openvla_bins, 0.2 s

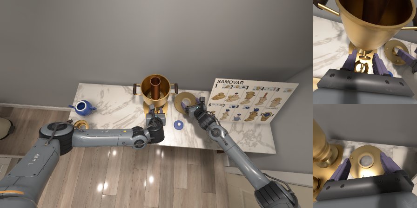R 206 -11 898, -21 -48 85, 96 -26 10, 88. L -4 39 814, -1 -41 91, 100 -1 0, 47. Base. Head 5 69. Camera 917, 0 -36 -93

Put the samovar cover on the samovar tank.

127 127 133 128 128 128 238 128 129 120 128 128 128 128 128 128 128 128 128
